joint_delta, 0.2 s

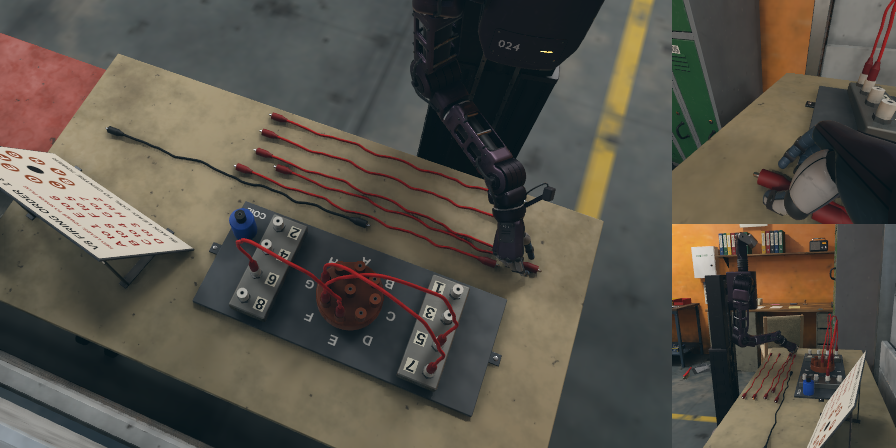R joints -11 -1 -42 95 -24 -40 74, 344 131 20, 11 59 -80, 98 -19 -1, 16, tips 12 19 104, 13 59 105, 5 37 62, -8 34 55, -18 33 50. Torso joints 791. Base. Camera 854 -160 1178, -40 -10 -91, -22 98 -1

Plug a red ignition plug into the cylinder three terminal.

R511503489481489507525499t500500500i500500500m500500500r500500500l500500500 B500500500
